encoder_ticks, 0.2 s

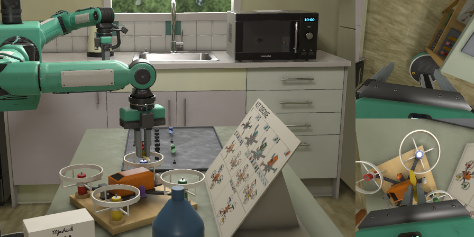R joints 85 99 -84 92 -89 91 -106, 393 -715 923, 0 1 -100, 99 14 0, 11. L joints 109 65 -91 130 106 -97 66, 417 276 1023, 0 0 -100, 0 -100 0, 110. Torso joints 561. Base. Camera 158 -2013 1341, 24 94 -24, 97 -25 -1
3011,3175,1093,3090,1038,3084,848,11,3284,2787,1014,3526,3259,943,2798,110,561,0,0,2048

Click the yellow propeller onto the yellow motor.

3032,3202,1073,3030,1032,3082,720,0,3283,2787,1012,3527,3257,945,2798,110,563,0,0,2048
